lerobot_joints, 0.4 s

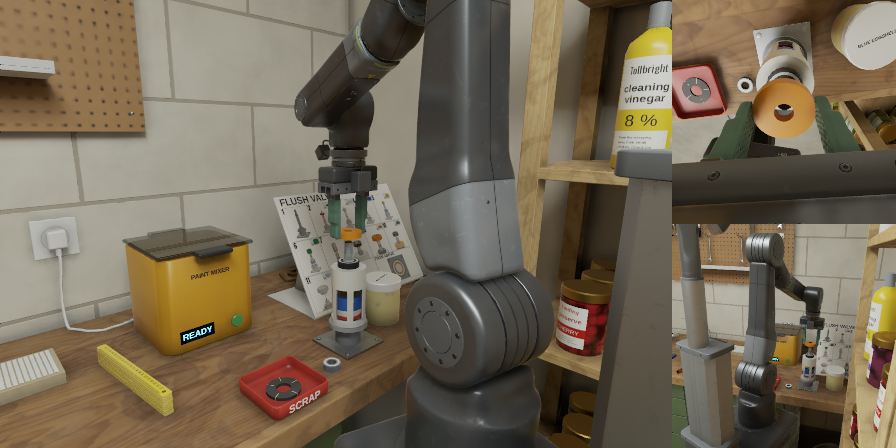R joints -6 14 98 0 68 -10, 436 -26 236, 0 0 -100, 27 -96 -1, 53. Torso joints 516. Base. Camera -262 316 417, 89 -40 -21, -41 -91 0
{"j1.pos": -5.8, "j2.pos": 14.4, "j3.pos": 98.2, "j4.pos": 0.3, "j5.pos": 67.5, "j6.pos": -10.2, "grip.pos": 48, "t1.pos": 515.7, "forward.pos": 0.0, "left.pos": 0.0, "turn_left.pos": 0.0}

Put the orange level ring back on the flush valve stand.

{"j1.pos": -5.8, "j2.pos": 15.0, "j3.pos": 99.7, "j4.pos": 0.3, "j5.pos": 65.4, "j6.pos": -10.2, "grip.pos": 39, "t1.pos": 515.7, "forward.pos": -0.1, "left.pos": 0.0, "turn_left.pos": 0.0}
